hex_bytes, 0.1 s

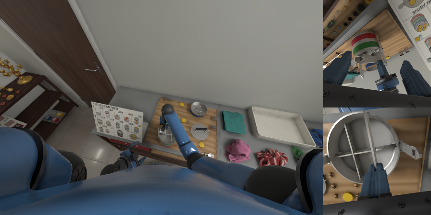R 34 784 327, -1 99 -11, -99 0 14, 2. L -134 698 142, 36 74 57, -47 -38 80, 94. Base. Camera 940, 0 84 55, 100 0 0

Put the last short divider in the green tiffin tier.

80480081A800800800FFF800800800800800800000800800800
